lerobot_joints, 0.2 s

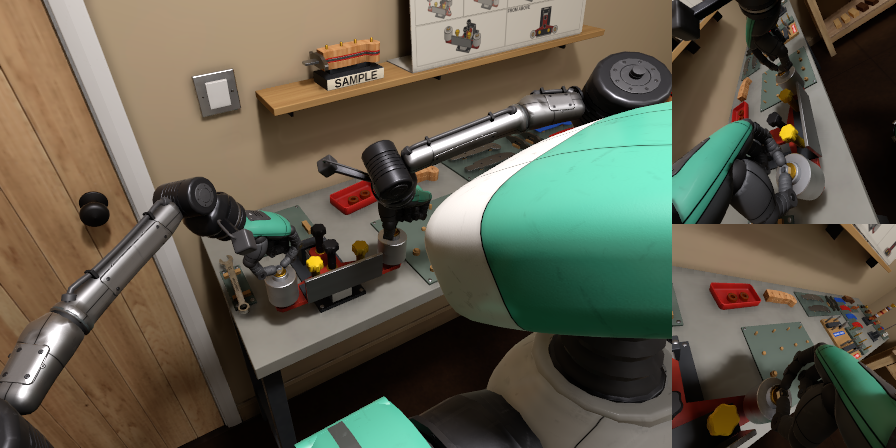R joints 129 26 -108 111 86 -102 131, 468 -88 134, 1 0 -100, 61 -79 0, 2, tips 17 35 106, 20 58 109, 6 45 63, -10 42 57, -22 41 51. L joints 116 59 -99 106 120 -61 -33, 482 134 133, 0 -1 -100, -26 97 -1, 2, tips 17 -34 106, 18 -58 108, 7 -45 63, -10 -42 57, -22 -42 51. Torso joints 219. Base. Camera -24 263 627, 71 -34 -62, -46 -88 -5
{"right_j1.pos": 129.5, "right_j2.pos": 26.3, "right_j3.pos": -108.1, "right_j4.pos": 111.3, "right_j5.pos": 86.0, "right_j6.pos": -101.8, "right_j7.pos": 130.9, "right_grip.pos": 2, "right_thumb_x.pos": 17.2, "right_thumb_y.pos": 34.6, "right_thumb_z.pos": 105.8, "right_index_x.pos": 20.2, "right_index_y.pos": 57.9, "right_index_z.pos": 108.8, "right_middle_x.pos": 6.5, "right_middle_y.pos": 44.9, "right_middle_z.pos": 62.9, "right_ring_x.pos": -10.2, "right_ring_y.pos": 41.8, "right_ring_z.pos": 56.7, "right_little_x.pos": -21.8, "right_little_y.pos": 41.5, "right_little_z.pos": 51.2, "left_j1.pos": 116.3, "left_j2.pos": 59.4, "left_j3.pos": -99.0, "left_j4.pos": 106.1, "left_j5.pos": 119.8, "left_j6.pos": -60.7, "left_j7.pos": -33.2, "left_grip.pos": 2, "left_thumb_x.pos": 17.2, "left_thumb_y.pos": -34.0, "left_thumb_z.pos": 106.4, "left_index_x.pos": 18.4, "left_index_y.pos": -57.6, "left_index_z.pos": 108.3, "left_middle_x.pos": 6.7, "left_middle_y.pos": -44.8, "left_middle_z.pos": 62.9, "left_ring_x.pos": -9.7, "left_ring_y.pos": -42.1, "left_ring_z.pos": 56.6, "left_little_x.pos": -22.0, "left_little_y.pos": -41.8, "left_little_z.pos": 51.1, "t1.pos": 219.0, "forward.pos": 0.0, "left.pos": 0.0, "turn_left.pos": 0.0}

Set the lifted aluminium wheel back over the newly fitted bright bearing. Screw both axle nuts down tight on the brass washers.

{"right_j1.pos": 129.7, "right_j2.pos": 25.7, "right_j3.pos": -108.5, "right_j4.pos": 110.8, "right_j5.pos": 86.6, "right_j6.pos": -101.8, "right_j7.pos": 131.2, "right_grip.pos": 4, "right_thumb_x.pos": 17.3, "right_thumb_y.pos": 33.5, "right_thumb_z.pos": 105.9, "right_index_x.pos": 19.2, "right_index_y.pos": 59.9, "right_index_z.pos": 108.8, "right_middle_x.pos": 6.5, "right_middle_y.pos": 45.0, "right_middle_z.pos": 63.9, "right_ring_x.pos": -10.4, "right_ring_y.pos": 42.0, "right_ring_z.pos": 56.6, "right_little_x.pos": -21.7, "right_little_y.pos": 41.5, "right_little_z.pos": 52.1, "left_j1.pos": 116.1, "left_j2.pos": 59.3, "left_j3.pos": -98.8, "left_j4.pos": 105.8, "left_j5.pos": 120.0, "left_j6.pos": -60.8, "left_j7.pos": -33.9, "left_grip.pos": 4, "left_thumb_x.pos": 17.2, "left_thumb_y.pos": -32.0, "left_thumb_z.pos": 106.4, "left_index_x.pos": 19.4, "left_index_y.pos": -59.6, "left_index_z.pos": 108.3, "left_middle_x.pos": 6.7, "left_middle_y.pos": -44.4, "left_middle_z.pos": 63.6, "left_ring_x.pos": -9.8, "left_ring_y.pos": -41.7, "left_ring_z.pos": 57.8, "left_little_x.pos": -21.8, "left_little_y.pos": -40.6, "left_little_z.pos": 51.4, "t1.pos": 218.8, "forward.pos": 0.1, "left.pos": 0.1, "turn_left.pos": 0.0}
